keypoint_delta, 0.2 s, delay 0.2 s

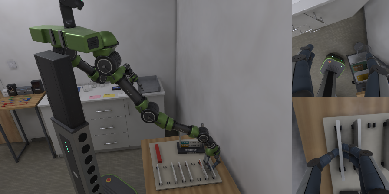R 349 1030 933, -7 97 -25, -99 -9 -9, 3, tips 0 -10 144, 12 10 146, -12 9 146. L -158 898 1842, 5 100 5, 95 -3 -30, 126, tips 0 75 145, 12 -74 147, -12 -74 147. Base. Camera 1870, -3 47 88, 100 6 0

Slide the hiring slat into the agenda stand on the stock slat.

R470421516534500521544505515t500514494i500489496m500489495 L500500500 B500500500
